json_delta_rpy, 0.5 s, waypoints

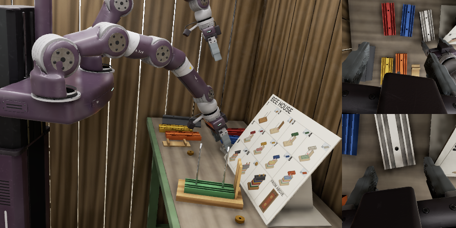R 571 203 46, 46 21 -87, 42 -91 1, 78. L 508 376 356, 43 3 -90, 7 -100 0, 94. Base. Camera 440 -1078 555, -6 95 -31, 99 10 9

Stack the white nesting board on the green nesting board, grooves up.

{"right": {"position": {"x": 18.8, "y": 8.7, "z": -25.4}, "rotation": {"roll": 0.1, "pitch": -0.2, "yaw": 0.0}}, "left": {"position": {"x": 0.8, "y": 0.2, "z": -0.4}, "rotation": {"roll": 0.0, "pitch": 0.1, "yaw": 0.0}}, "base": {"forward": -0.1, "left": 0.1, "turn_left": 0.0}}
